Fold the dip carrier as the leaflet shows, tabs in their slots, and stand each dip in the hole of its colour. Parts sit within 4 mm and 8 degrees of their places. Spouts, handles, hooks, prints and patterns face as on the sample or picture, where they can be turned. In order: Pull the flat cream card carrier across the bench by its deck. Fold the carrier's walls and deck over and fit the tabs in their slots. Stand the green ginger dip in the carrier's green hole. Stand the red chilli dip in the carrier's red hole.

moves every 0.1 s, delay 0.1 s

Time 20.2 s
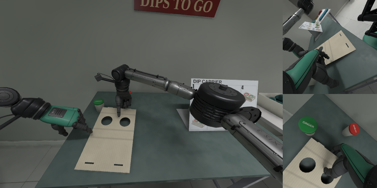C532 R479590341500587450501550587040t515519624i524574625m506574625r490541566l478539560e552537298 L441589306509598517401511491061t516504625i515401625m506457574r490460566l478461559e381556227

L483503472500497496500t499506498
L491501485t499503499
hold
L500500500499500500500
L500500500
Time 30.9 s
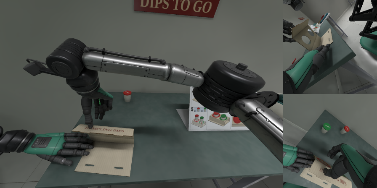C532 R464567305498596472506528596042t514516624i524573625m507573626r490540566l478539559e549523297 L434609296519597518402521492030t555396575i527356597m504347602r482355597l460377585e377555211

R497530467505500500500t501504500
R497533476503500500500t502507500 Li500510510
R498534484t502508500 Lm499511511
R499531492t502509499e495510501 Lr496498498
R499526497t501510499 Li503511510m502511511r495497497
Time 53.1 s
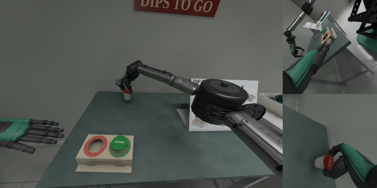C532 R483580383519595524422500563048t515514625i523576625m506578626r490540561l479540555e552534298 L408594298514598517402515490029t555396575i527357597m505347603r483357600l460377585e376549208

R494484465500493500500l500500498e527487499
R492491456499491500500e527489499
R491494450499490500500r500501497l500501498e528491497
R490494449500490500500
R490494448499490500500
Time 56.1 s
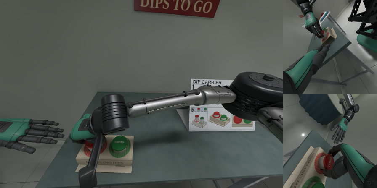C532 R464583297502595532400499508048t514514625i523576625m506577625r490543556l478542551e571528296 L407594298514598517402515490029t555396575i527357597m505347603r483357600l460377585e376549209

Rt500503500i500499500m500498500
R500502500t500499500i500501500m500501500
R500500500t500499500i500501500m500501500
Rt500498500i500502500m500502500
Rt500498500i500503500m500503500
Rt500495500i500507500m500506500r500499501l500499501
Rt500494500i500509500m500507500r500497503
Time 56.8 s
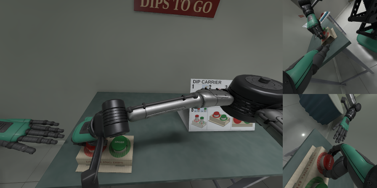C532 R464585297502595532400499508054t514511625i524579625m506580625r490543556l478542551e571530297 L408594298514598517402515490029t555396575i527357597m505347603r483357600l460377585e376549209

Rt501496500i500507500r500498506l501498505
Rr500499504l501499504
Rr500500503
Rr500500502l501499503
hold
Rr500500502l500499503
Rr500500502l500500502
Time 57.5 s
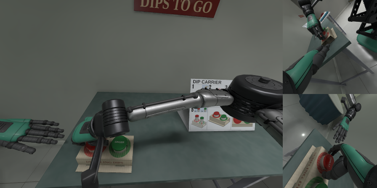C532 R464585297502595532400499508066t515506625i524587625m506587625r490540563l479539558e571530297 L408594298514598517402515490029t555396575i527357597m505347603r483357600l460377585e376549209

R500498500r500500502
R500488500r500500502
R502476500t500497500i500503500m500504500l500500501
R509467499t500492500i500509500m500509500
R516463498t500487500i500510501m500514500
R525461498e526483490
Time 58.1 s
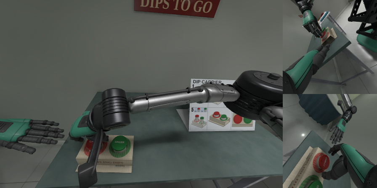C532 R466577297501595532400499508072t515503625i524590625m506590626r490540566l479539559e573526296 L408594298514598517402515490029t555396575i527357597m505347603r483357600l460377585e376549209

R530461498i500506500e531484487
R528468498e527487487
R521475498
R511488498
hold
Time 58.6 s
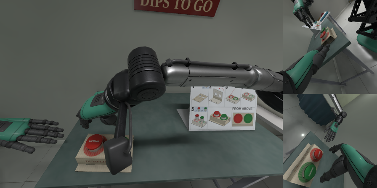C532 R478559295501595532400499508093t515493624i524601626m506601626r490540566l479539560e586519290 L408594298514598517402515490029t555396575i527357597m505347603r483357600l460377585e376549208

R500500500
hold
hold
hold
hold
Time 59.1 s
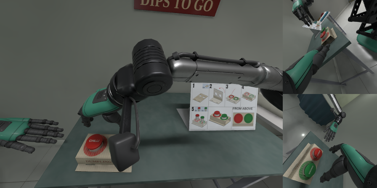C532 R479558295502595532400499508093t515493625i524601626m506601626r490540566l479539560e587518289 L408593298514598517402515490029t555396575i527357597m505347603r483357600l460377585e376549208

hold
hold
hold
hold
hold
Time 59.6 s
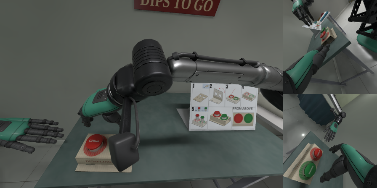C532 R479558295502595532400499508093t515493625i524601626m506601626r490540566l479539560e587518289 L408593298514598517402515490029t555396575i527357597m505347603r483357600l460377585e376549208

done
